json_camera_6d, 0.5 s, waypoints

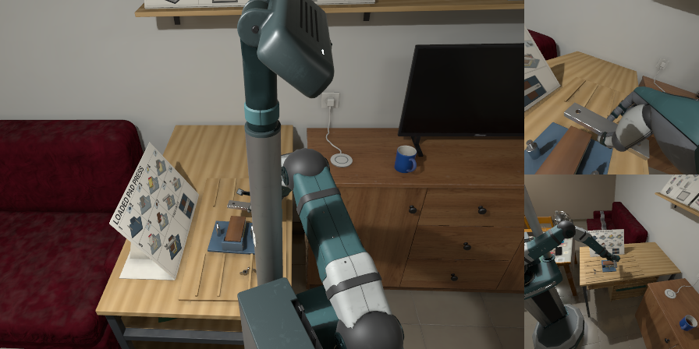R -37 108 1424, -37 65 66, 19 -64 74, 14, tips 15 26 125, 15 66 126, 6 45 63. Base. Camera 1099, -4 -78 -63
{"arm": {"position": [-0.037, 0.108, 1.424], "rotation": [-0.910, -0.399, -0.112, 0.191, -0.643, 0.741], "gripper": 0.014, "thumb": [0.015, 0.026, 0.125], "index": [0.015, 0.066, 0.126], "middle": [0.006, 0.045, 0.063]}, "base": [0.000, 0.000, 0.000]}

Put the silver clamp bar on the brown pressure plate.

{"arm": {"position": [-0.036, 0.107, 1.424], "rotation": [-0.912, -0.393, -0.119, 0.182, -0.647, 0.740], "gripper": 0.000, "thumb": [0.016, 0.041, 0.121], "index": [0.017, 0.052, 0.122], "middle": [0.006, 0.045, 0.063]}, "base": [-0.025, 0.000, 0.026]}
